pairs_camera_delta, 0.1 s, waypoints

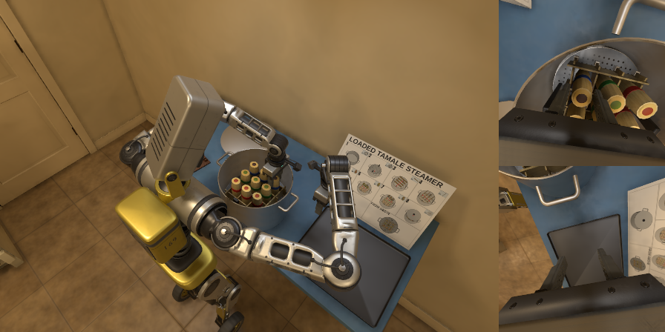R 255 132 994, 2 64 77, 66 -59 47, 58. L 105 57 1190, 2 63 78, -66 59 -46, 43. Base. Camera 1109, -2 -64 -77

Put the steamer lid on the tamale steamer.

R: position x=+0 y=+0 z=+0 rotation rx=+0.2 ry=-0.1 rz=+0.1 | L: position x=-3 y=-45 z=-43 rotation rx=-0.7 ry=-0.2 rz=+0.3 | base forward=+0 left=+0 turn_left=+0.0
